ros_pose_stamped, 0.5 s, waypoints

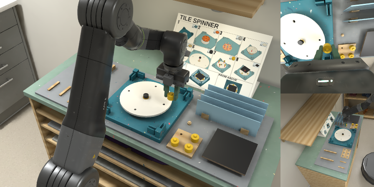R 586 -25 133, -1 0 -100, 0 -100 0, 28. Base. Camera -214 -396 888, 64 41 -65, 53 -85 -1
pose: {position: {x: 0.5864, y: -0.0250, z: 0.1334}, orientation: {x: 1.000, y: -0.001, z: -0.004, w: 0.002}}
gripper: {position: 0.0284}
base: {forward: 0.0000, left: 0.0000, turn_left: 0.000}

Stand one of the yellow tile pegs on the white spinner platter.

pose: {position: {x: 0.6759, y: 0.0893, z: 0.1317}, orientation: {x: 1.000, y: -0.001, z: -0.003, w: -0.001}}
gripper: {position: 0.0004}
